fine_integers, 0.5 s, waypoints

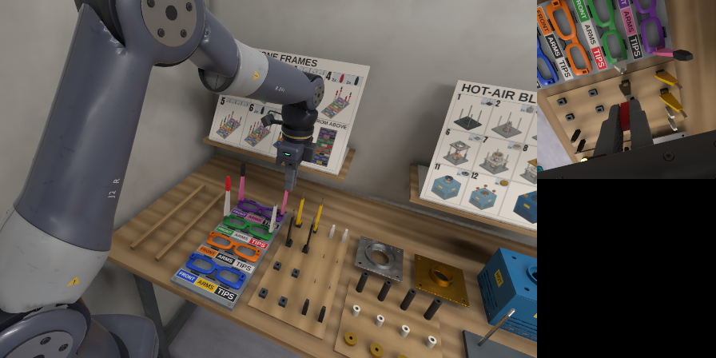R 378 -401 191, -1 0 -100, 83 -56 -1, 11. Camera -154 -221 568, 81 -19 -55, -18 -98 8
37845,-40062,19052,-27703,-14784,194,1058

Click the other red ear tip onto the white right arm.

39765,-37759,16111,-27667,-14807,99,0
